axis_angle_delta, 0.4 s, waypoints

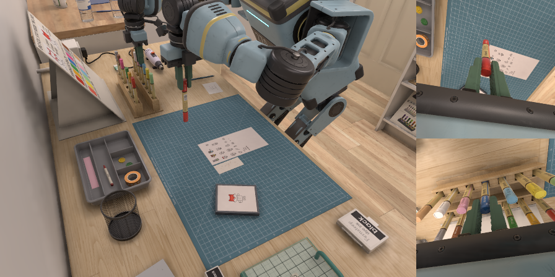R 575 -149 158, 0 0 -100, -15 99 0, 15. L 489 199 227, 0 0 -100, -97 -23 0, 15. Base. Camera 661 920 652, -25 -72 -65, -95 32 1

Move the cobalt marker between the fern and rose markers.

right position: 1.1 0.2 4.5; gripper: 0.0
left position: 0.0 0.0 0.0; gripper: 0.0
base: 0.0 0.0 0.0
